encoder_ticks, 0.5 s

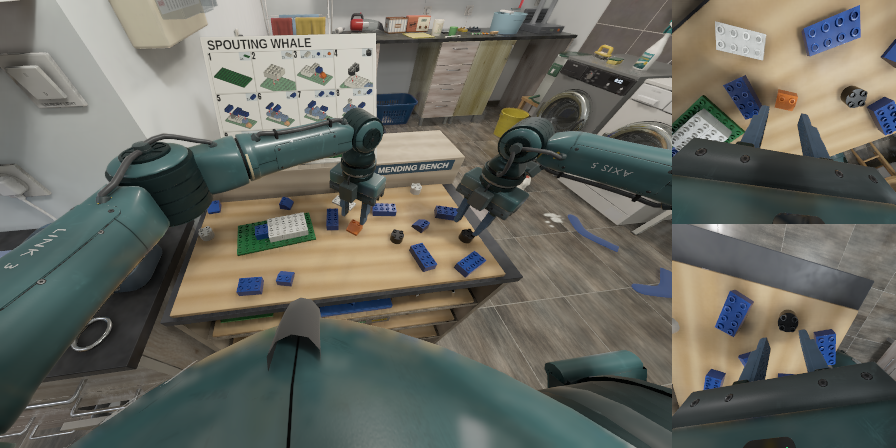R joints 87 73 -93 107 -92 84 -83, 418 -368 70, 1 1 -100, -89 -46 -1, 41. L joints 86 -7 -90 62 86 -89 27, 479 -104 72, -1 0 -100, -67 -74 0, 41. Torso joints 397. Base. Head -7 48. Camera 107 -11 463, 66 -9 -74, -13 -99 0
3037,2882,994,3268,996,3007,1103,41,3023,1964,1026,2748,3029,1040,2353,41,397,0,0,2048,1963,2595

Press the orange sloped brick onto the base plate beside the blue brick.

3019,2897,987,3255,985,2989,1067,41,3006,1940,1018,2703,3015,1058,2334,41,397,0,0,2048,1964,2594
